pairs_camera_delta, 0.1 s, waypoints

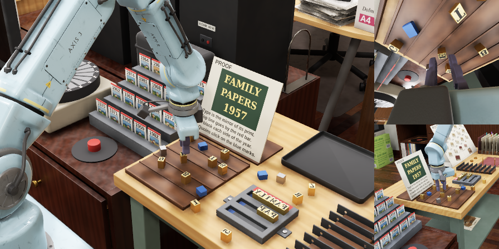R -8 42 1304, 1 85 53, 19 52 -84, 22. Base. Camera 769, -1 -85 -53

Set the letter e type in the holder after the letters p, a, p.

position x=+0 y=+4 z=+3 rotation rx=+0.1 ry=+0.2 rz=+0.1 | base forward=+0 left=+0 turn_left=+0.0
